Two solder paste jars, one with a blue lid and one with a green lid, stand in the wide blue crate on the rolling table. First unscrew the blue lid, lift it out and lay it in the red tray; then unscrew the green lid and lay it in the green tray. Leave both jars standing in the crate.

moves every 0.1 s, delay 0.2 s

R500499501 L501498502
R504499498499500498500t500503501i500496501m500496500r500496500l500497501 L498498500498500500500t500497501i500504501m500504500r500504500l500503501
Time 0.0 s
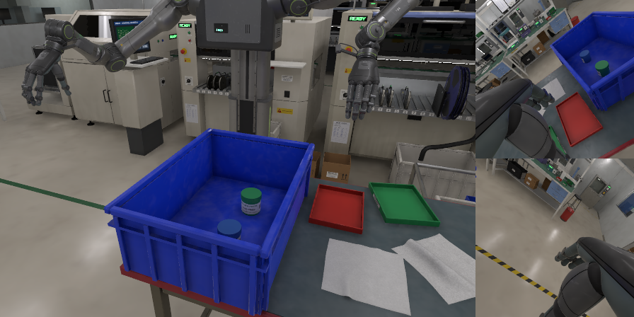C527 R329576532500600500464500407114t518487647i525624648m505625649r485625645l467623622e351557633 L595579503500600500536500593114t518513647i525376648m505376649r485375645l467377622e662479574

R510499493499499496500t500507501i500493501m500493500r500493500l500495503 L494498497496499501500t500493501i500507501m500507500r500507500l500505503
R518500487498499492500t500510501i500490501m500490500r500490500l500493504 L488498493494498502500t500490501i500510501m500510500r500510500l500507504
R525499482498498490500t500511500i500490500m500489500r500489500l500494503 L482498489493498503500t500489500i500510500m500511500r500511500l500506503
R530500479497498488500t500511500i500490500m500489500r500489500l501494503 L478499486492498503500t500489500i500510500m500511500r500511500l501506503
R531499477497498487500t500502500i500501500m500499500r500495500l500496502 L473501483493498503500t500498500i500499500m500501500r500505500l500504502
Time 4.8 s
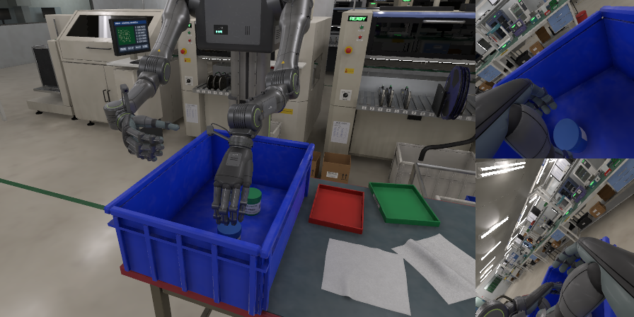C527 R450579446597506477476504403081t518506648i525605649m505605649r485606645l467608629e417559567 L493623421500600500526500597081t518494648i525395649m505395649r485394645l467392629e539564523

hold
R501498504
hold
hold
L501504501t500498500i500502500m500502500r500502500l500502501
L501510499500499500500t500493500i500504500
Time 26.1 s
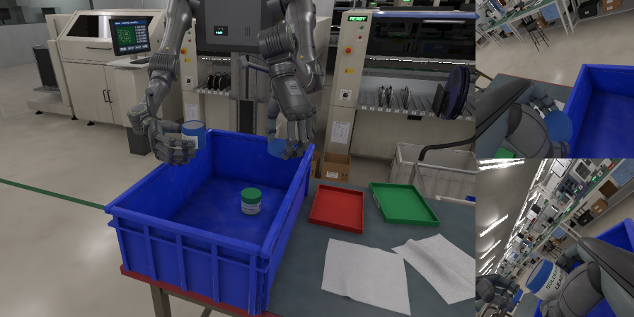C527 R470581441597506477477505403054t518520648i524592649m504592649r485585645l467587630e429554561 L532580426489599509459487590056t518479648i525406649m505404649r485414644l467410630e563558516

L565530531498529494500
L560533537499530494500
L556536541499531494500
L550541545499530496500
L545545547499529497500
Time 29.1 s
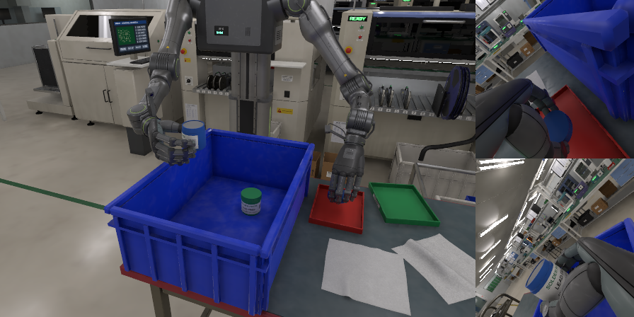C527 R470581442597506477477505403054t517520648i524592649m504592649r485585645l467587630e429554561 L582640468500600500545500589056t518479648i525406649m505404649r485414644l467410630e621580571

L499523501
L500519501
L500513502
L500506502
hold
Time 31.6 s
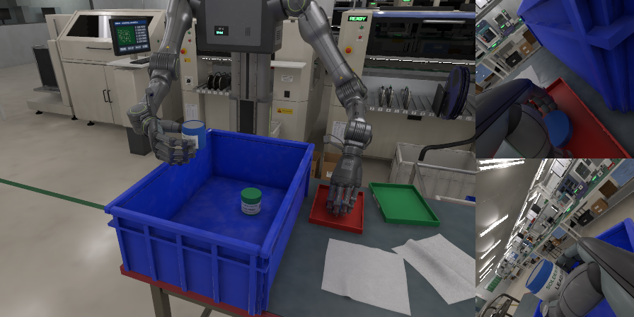C527 R470581442597506477477505403054t517520648i524592649m504592649r485585645l467587630e429554561 L582649468500600500545500589080t518492648i525396649m504393649r485396645l468394629e617583571

L498455499500501498500
L495440495501502497500
L489430488501503496500
L483425481502504494500
L476426475503505494500
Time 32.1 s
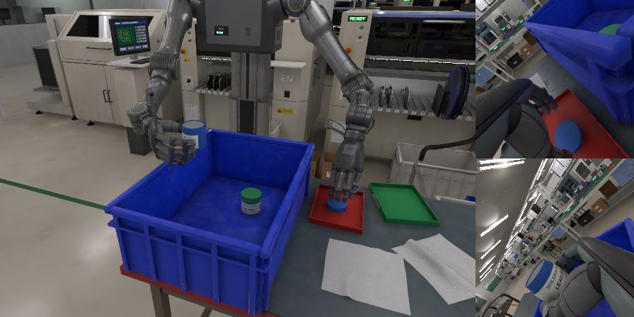C527 R470581442597506477477505403054t517520648i524592649m504592649r485585645l467587630e428554561 L580630466503600500546498589079t518492648i525396649m505396649r485396645l468393629e623576567

L470427472503506495500
L463429472503507497500
L457432474504509499500
L451435477504511501500
L448438480504513503500
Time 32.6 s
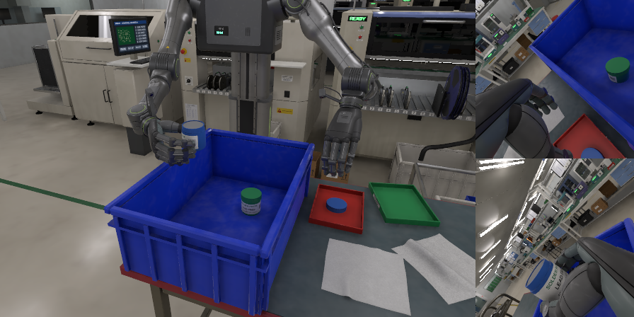C527 R470581441597506477477505403054t517520648i524592649m504592649r485585645l467587630e429554561 L568600454509600504554492584079t518492648i525396649m505396649r485396645l468393629e616567545

L444441483504515504500
L441443485503517506500
L438446488503519507500
L436449491502520508500
L433451493501521508500
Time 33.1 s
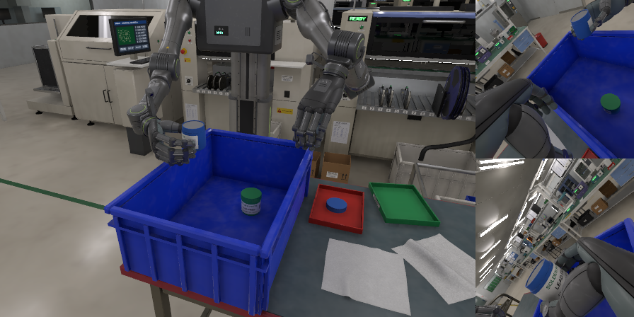C527 R470581441597506477477505403054t517520648i524592649m504592649r485585645l467587630e429554561 L544577446504600508571492570079t518492648i525396649m504396649r485396645l468393629e598557525

L431454494501522509500
L429458495500522509500
L427463497499523509500
L424470497498523508500
L422477498497523507500
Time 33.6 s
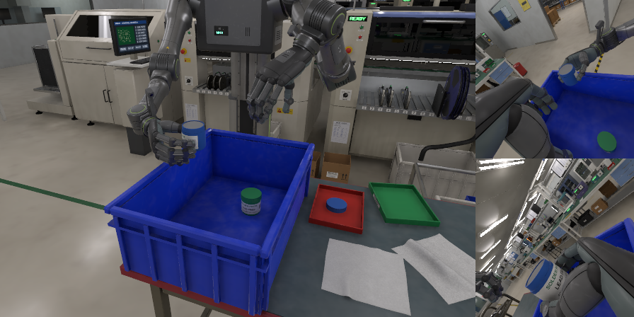C527 R470581441597506477477505403054t517520648i524592649m504592649r485585645l467587630e429554561 L515559443495599510590500543079t518492648i525396649m504396649r485396645l468393629e575547511

L420489498496522505500
L420501499495521503500
L428517500495518498500
L439530501494515495500
L459536503495510494500
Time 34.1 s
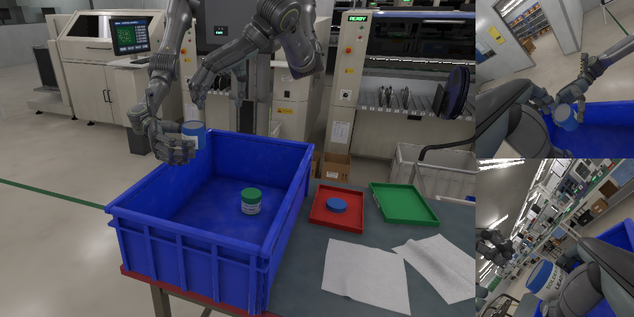C527 R470581441597506477477505403054t517520648i524592649m504592649r485585645l467587630e429554561 L482556441492599509599507512079t518492648i525396649m504396649r485396645l468393629e546536505

L478536503496506496500
L492529503
L499522503
L501514503
L500508503
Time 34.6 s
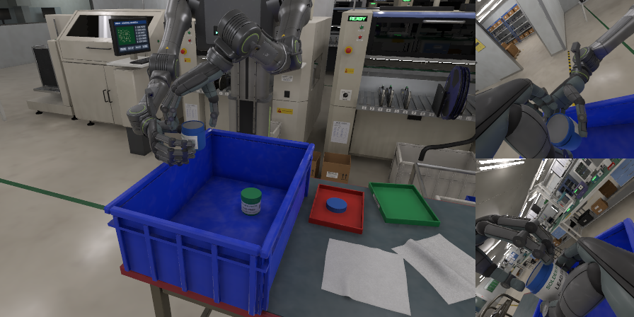C527 R470581441597506477477505403054t517520648i524592649m504592649r485585645l467587630e429555561 L471570441498600505600502502079t518492648i525396649m504396649r485396645l468393629e535536508

hold
L499501503
hold
hold
hold
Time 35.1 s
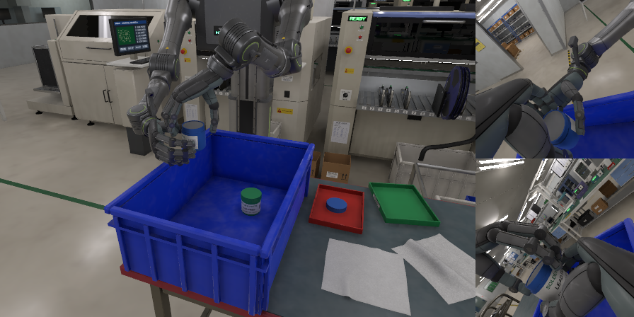C527 R470581441597506477477505403054t517520648i524592649m504592649r485585645l467587630e429554561 L471572441498600504600502502079t518492648i525396649m504396649r485396645l468393629e535538508

hold
hold
L500498504
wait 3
L500498503
hold
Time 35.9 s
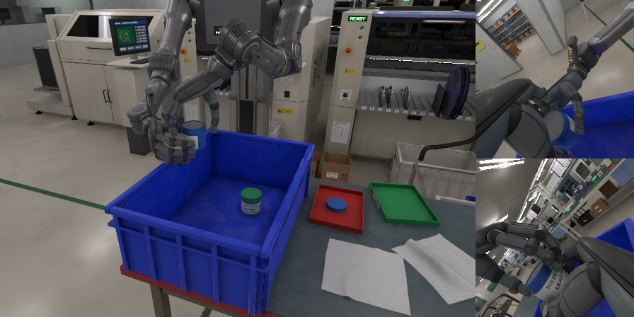C527 R470581441597506477477505403054t517520648i524592649m504592649r485585645l467587630e429554561 L471572441498600505600502502079t518492648i525396649m504396649r485396645l468393629e536538508

hold
Lt500499500i500501500m500502500r500501500l500503501
Lt500495500i500504500m500505500r500505500l500507501
hold
Li500504500m500505500r500505500
Lt500496500i500505500m500505500r500505500l500503499
Lt500496500m500505500r500505500
Lt500496500i500505500m500505500r500505500l500503500
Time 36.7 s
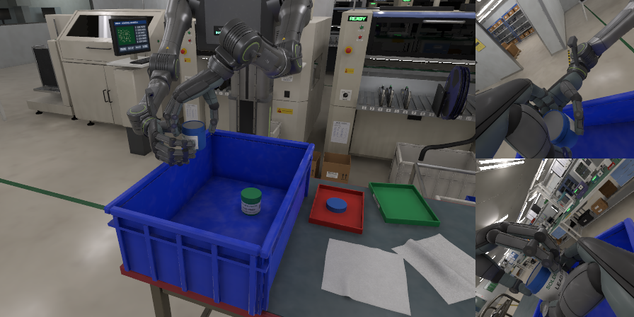C527 R470581441597506477477505403054t517520648i524592649m504592649r485585645l467587630e429554561 L471572441498600505600502502068t518487648i525401649m505402649r485402645l468401630e536539508

Lt500496500i500505500m501500500r500505500l499505500
Lt500496500i500505500m500499500r500505500l500506500
Lt500496500i499500500r500506500
Lt500496500r500506500l500505500
Lt500493499i500505499m500503499r500501500l500499500
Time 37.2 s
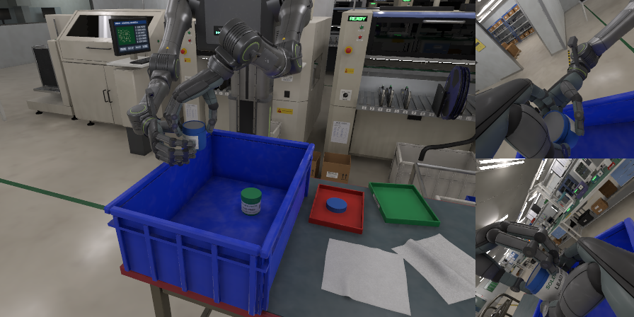C527 R470581441597506477477505403054t517520648i524592649m504592649r485585645l467587630e429554561 L471572441498600505600502502060t518482648i525405650m505404649r485410645l467408630e536538508

Lt501479496i500515498m500507499l500499500
Lt503465491i500523496m500512498
Lt503461489i499524496m500512498
Lt503461488i499526495m501514497
Lt503461488r500502500l500502500
Lm501515497
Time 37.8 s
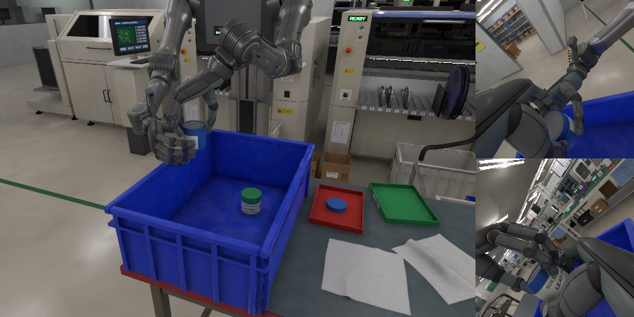C527 R470581441597506477477505403054t517520648i524592649m504592649r485585645l467587630e429554561 L471572441498600505600502502054t518477648i526406649m505405649r485412645l467409630e536539508

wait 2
Rt502520497i500487498m501492498
Rt499500500i500499500m500499500
Rt500499500i500501500m500501500r500501500l500501500
hold
Rt501500500i500501500m500501500r500502500l500502500
Rt501500500i500501500m500501500r500502500l500502500
Rt501496500i500505500m500505500r500506500l500506500
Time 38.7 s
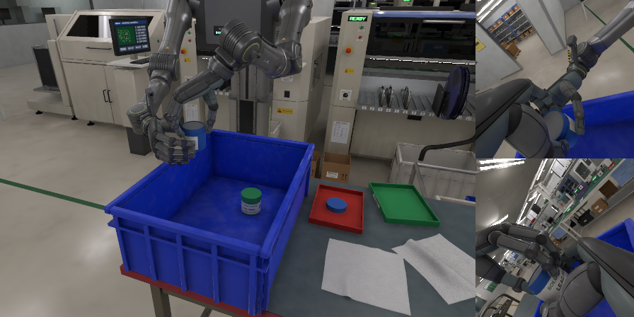C527 R470580441597506477477504403059t516518648i524594649m504594649r485586645l467588630e429554561 L471573441498600505600502502054t518477648i526406649m505405649r485413645l467410630e536539508

Rt501491500i500508500m500508500r500512500l500511500
Rt501489500i501510500m500510500r500515500l500515500
Rt501491500i501509500m501509500r500514500l501513500
Rt501496500i501505500m501505500
Rt500499500i500501500m501501500l501503499
R497497506i500498500m500499500
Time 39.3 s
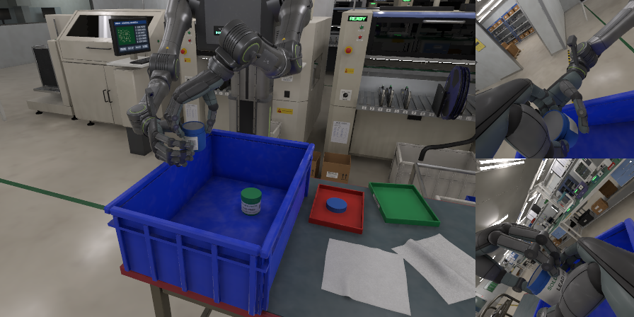C527 R470581441597506477477504403082t518507648i525606649m505606649r485603645l467606630e429554561 L471573441498600505600502502054t518477648i526406649m505405649r485413645l467410630e536539508

R491496508
R482495510i500499500
R472495512l499503499
R464495514 L502500502499498500500
R461494514 L506506499499494500500
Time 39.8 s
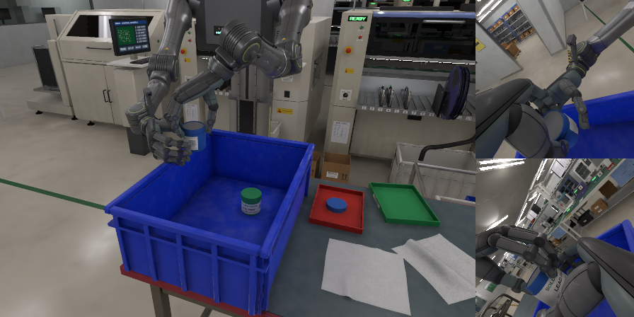C527 R467580442597506477477505403081t518506648i525605649m505606649r485605645l468605630e426557563 L471573441498600505600502502054t518477648i526406649m505405649r485413645l467410630e536539508

R465495514 L512516496499487501500
R472495511 L518526492499480501500
R482496509 L523537488499473500500
R490496506 L525546483499467499500
L524552479500463497500
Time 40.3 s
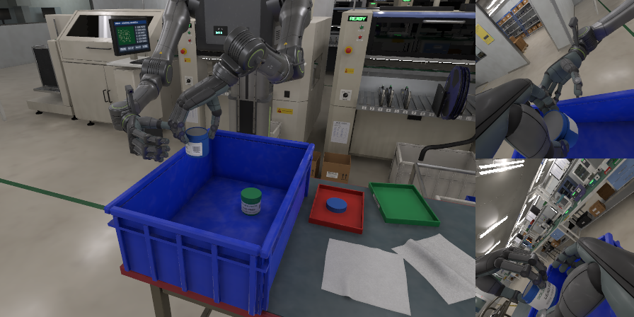C527 R452580446597506477476505403081t518506648i525605649m505605649r485605645l468605630e418561567 L475580439497600503598502518054t518477648i526406649m505405649r485413645l467410630e541548512

L522556477500461496500
L519558477500460495500
L518559478499461495500
L517559479498462496500
L517559480497463497500
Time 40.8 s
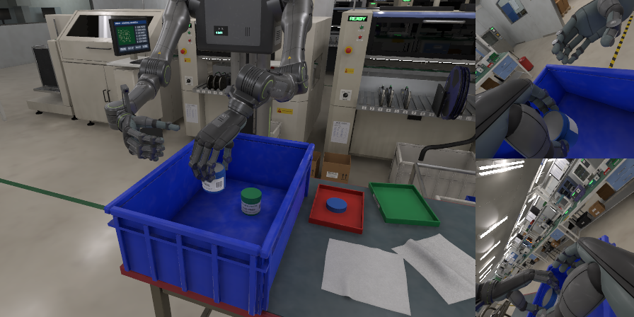C527 R451579446597506477476505403081t518506648i525605649m505605649r485605645l468605630e417561567 L485603429500600504574497567054t518477648i526406649m505405649r485413645l467410630e543559519

L515557484497466498500
L512552488496470500500
L508543493496478501500
L505535497496487501500
L502525500497494500500
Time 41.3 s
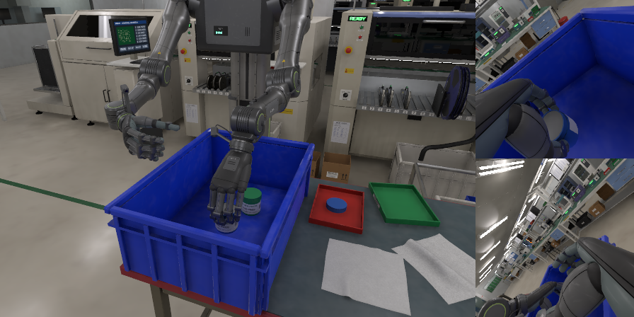C527 R451579446597506477477505403081t518506648i525605649m505605649r485605645l468605630e417561567 L492629421501600503533497594054t518477648i526406649m505405649r485413645l467410630e537561521

L500518502
L499511503499499500500
L500506504
hold
L502500505
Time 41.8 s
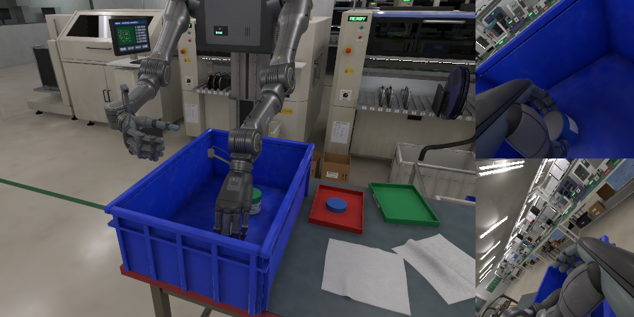C527 R451579446597506477477505403081t518506648i525605649m505605649r485605645l468605630e417561567 L493640420500600501526500597054t518477648i526406649m505405649r485413645l467410630e532555519

hold
hold
hold
hold
hold
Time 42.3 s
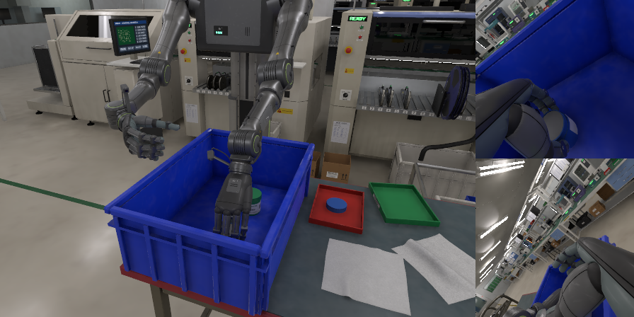C527 R451579447597506477477504403081t518506648i525605649m505605649r485605645l468605630e417560567 L493640419500600500525500597054t518477648i526406649m505405649r485413645l467410630e531554518

hold
R501497504
R501496505
hold
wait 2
L501497504500500500500
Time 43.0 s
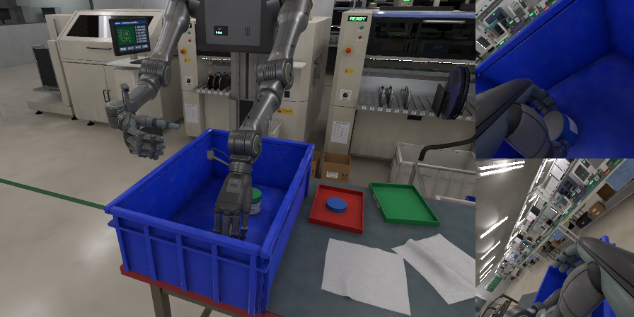C527 R451579447597506477477504403081t518506648i525605649m505605649r485605645l468605630e417562568 L493640419500600500525500597054t518477648i526406649m505405649r485413645l467410630e531553518

hold
hold
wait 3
L501497505
hold
hold
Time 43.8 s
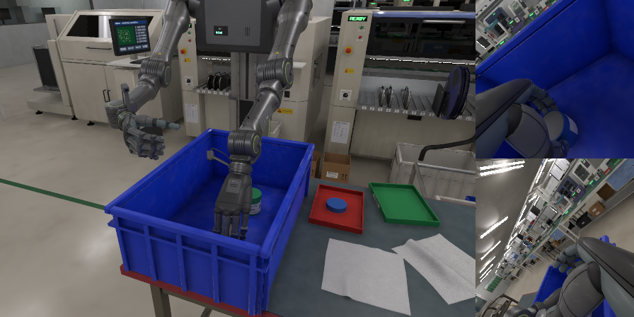C527 R451579447597506477477505403081t518506648i525605649m505605649r485605645l468605630e417562568 L492640419500600500525500597054t518477648i526406649m505405649r485413645l467410630e531553517

Lt502478495i499515498m501508498
Lt500498500i500501500m500501500
Lt500501500i500499500m500499500r500499500l500499500
hold
Lt500500499i500499500m500499500r500498500l500498500
Lm500499500r500498500l500498500
Lt500504500i500496500m500496500r500495500l500495500
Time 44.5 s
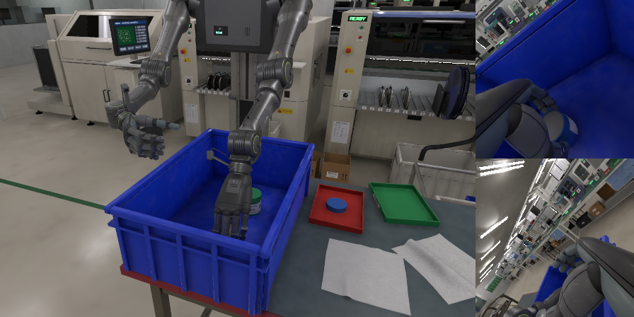C527 R451579447597506477477505403081t518506648i525605649m505605649r485605645l468605630e417562568 L492640419500600500525500597059t518480647i526404649m505403649r485411645l467409630e531553517

Lt500510501i499492500m500491500r500489500l501492500
Lt500514501i499489500m500490500r500486500l500488500
Li499491500m500491500r500487500
Lt500505500i500496500m500497500l500495500
Li500501500
L501495505i500503500m500502500
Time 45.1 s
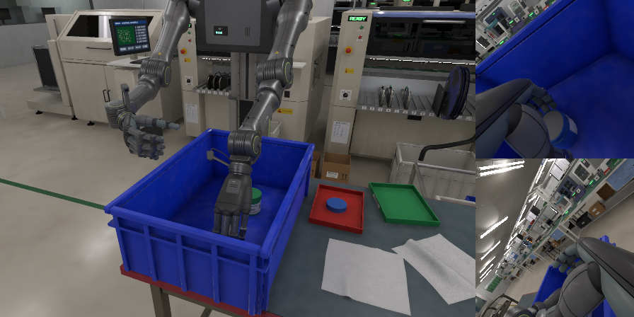C527 R451579447597506477477505403081t518506648i525605649m505605649r485605645l468605630e417562568 L492640419500600500525500597084t518494648i525392649m504391649r485395645l467395630e531553517

L502493506m500503500
L502487507m500503500
L502478507
R501497504 L502470507500504499500
L504466511500511498500
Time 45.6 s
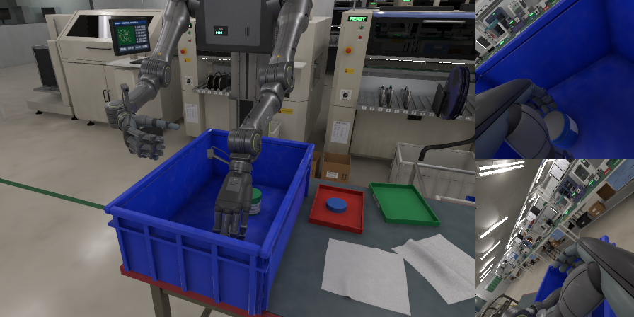C527 R451579447597506477477505403081t518506648i525605649m505605649r485605645l468605630e417562568 L493637420500600500525500597081t518494648i525395649m504395649r485394645l468395630e534559521

L506464515499519496500
L508465523501527495500
R500498503 L511467531504535494500
L516472541507541495500
L520480551508545498500
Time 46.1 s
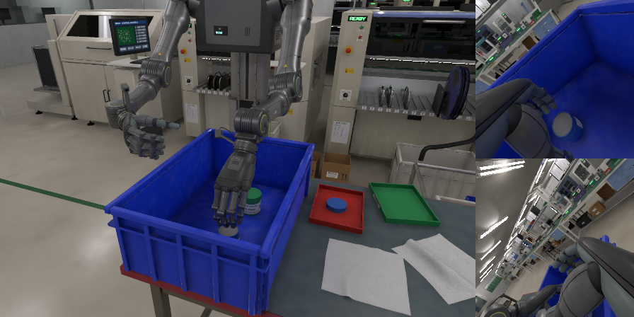C527 R451579447597506477477505403081t518506648i525605649m505605649r485605645l468605630e417562569 L496623426506600499551498586081t518494648i525395649m504395649r485394645l468395630e544567525

L524487560507547501500
L526492568505547505500
L526496569502545507500
L524501566500540508500
L518508551500530507500
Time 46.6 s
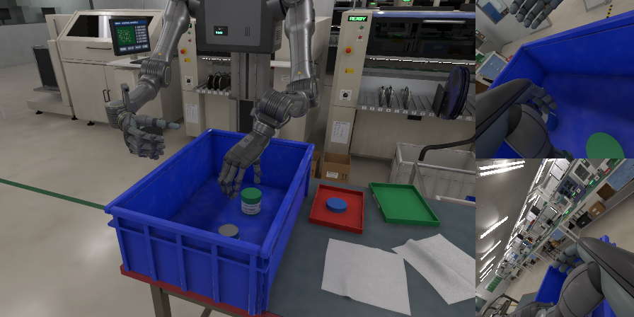C527 R451579447597506477477504403081t518506648i525605649m505605649r485605645l468605630e417562568 L505618451506600501593494537081t518494648i525395649m504395649r485394645l468395630e562576532

L510517531501517504500
L503518513
L500513503
L499505501501501500500
hold
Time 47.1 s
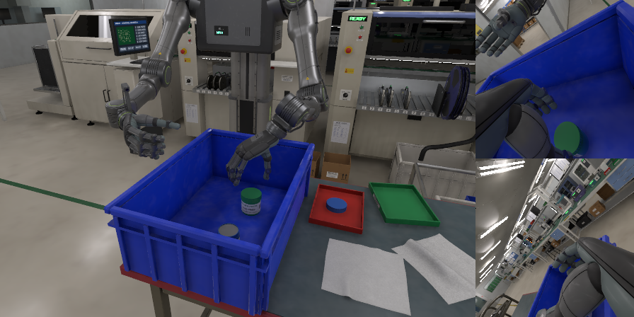C527 R451579447597506477477505403081t518506648i525605649m505605649r485605645l468605630e417562568 L510623464500600500599500511081t518494648i525395649m504395649r485394645l468395630e569581538

hold
hold
hold
hold
L499499500
L498499500
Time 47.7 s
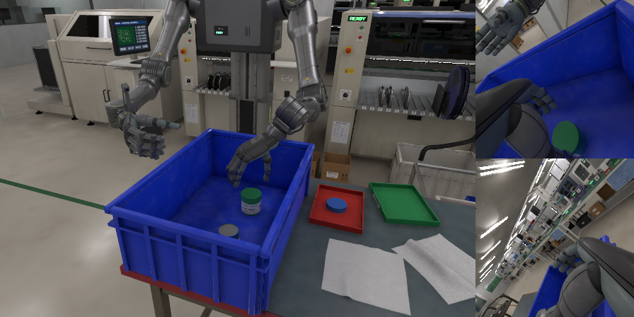C527 R451579447597506477477505403081t518506648i525605649m505605649r485605645l468605630e417562568 L510624464500600500599500511081t518494648i525395649m504395649r485394645l468395630e569581538

L498499500
hold
hold
hold
L501504500t500497500i500502500m500503500r500502500l500499500
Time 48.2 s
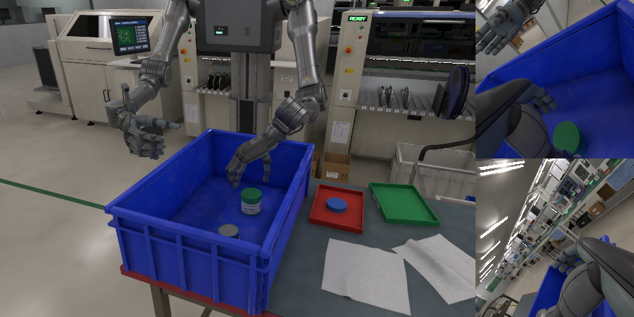C527 R451579447597506477477505403081t518506648i525605649m505605649r485605645l468605630e417562568 L509624463500600500599500511081t518494648i525395649m504395649r485394645l468395630e568581538

L502510500t500496500i500501500m500501500r500503500
L502518500t501484500i500507500m500504500
L502524500t500499500i500501500m500501500
L501525500t500492500i500504500m500504500
L500522501t499507500i500498500m500499500
L500515501m500499500
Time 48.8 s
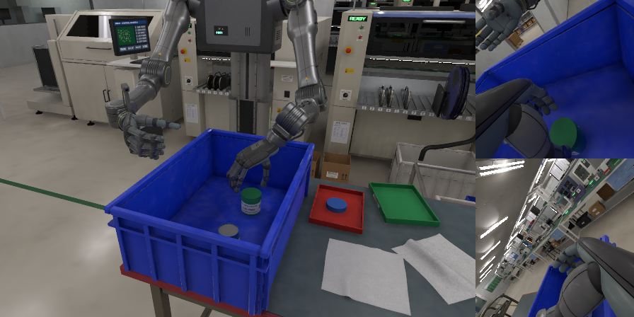C527 R451579447597506477477505403081t518506648i525605649m505605649r485605645l468605630e417562568 L510630462500600501599500511069t518485648i525399650m504398649r485397645l468394630e568581538

L500509502t500507500
L500504501
Lt500501500
hold
hold
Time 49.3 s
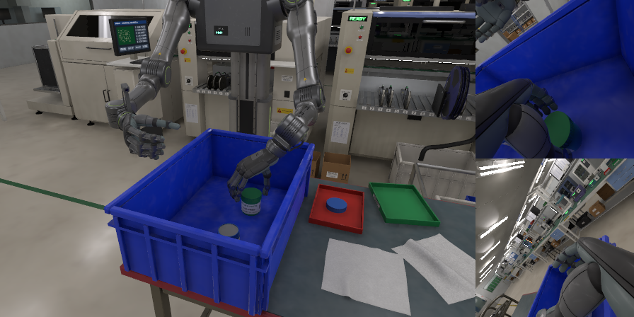C527 R451578447597506477477505403081t518506648i525605649m505605649r485605645l468605630e417562568 L510636462500600500599500511076t518491648i525398650m504397649r485397645l468394630e567582539

Li500501500m500502500r500501500l500501500
Lt500496500i500504500m500505500r500504500l500505500
hold
Li500504500m500505500r500505500l500504500
Lt500497500i500504500m500505500r500505500l500504500
Lt500497500i500504500m500505500r500505500l500504500
Lt500496500i500505500m500505500r500505500l500504500
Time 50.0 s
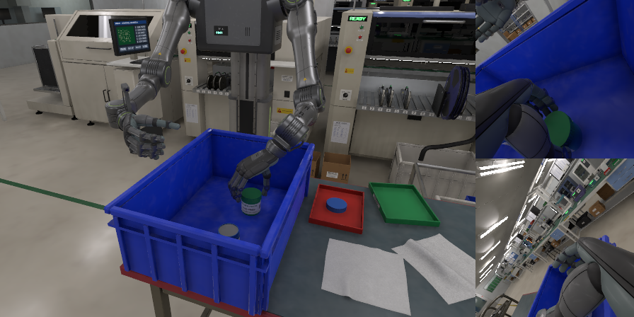C527 R451579447597506477477505403081t518506648i525605649m505605649r485605645l468605630e417562568 L510636462500600500599500511066t518487648i525403650m505404649r485403645l468400630e567582539

Lt500496500i500505500m500506500r500506499l500504500
Lt500501500i500505500m500501500r500506499l500504500
Lt500494499i500504499m500503499r500505500l500505500
Lt501477496i500511498m500506498l500504500
Lt503461491i499518496m501511497
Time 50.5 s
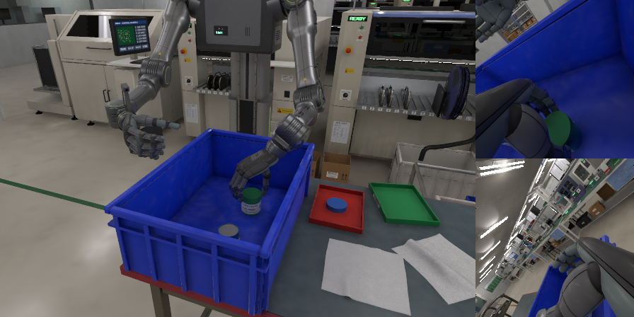C527 R451579447597506477477505403081t518506648i525605649m505605649r485605645l468605630e417562568 L510636462500600500599500511061t518486648i525408650m504407650r485411644l468407630e567582539

Lt503458490i499521496m501512497
L499495502t503458489i499524495m501515496r500501500l500501500
L499491502m500516496r500503500l500503500
L498484501
L497475499
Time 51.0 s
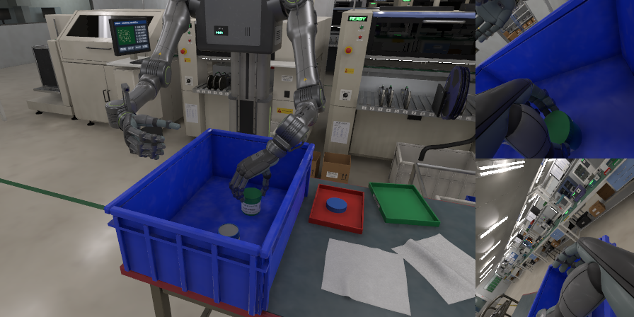C527 R451579447597506477477505403081t518506648i525605649m505605649r485605645l468605630e417562568 L510636462500600500599500511057t518482648i525408649m505407649r485413645l468411630e567582539

L490467495
L482458490500500501500
L473451485500501501500
L468447483
L466445482500502500500
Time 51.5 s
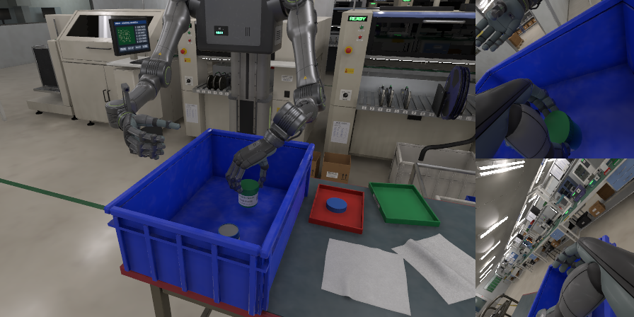C527 R451579447597506477477505403081t518506648i525605649m505605649r485605645l468605630e417562569 L506623459500600500599500511056t518482648i525408649m504407649r485415645l468413630e565578534

L466444482
L466443483501502500500
L466442484
R504498503 L466441486501502501500
R509498502 L466441486501503501500
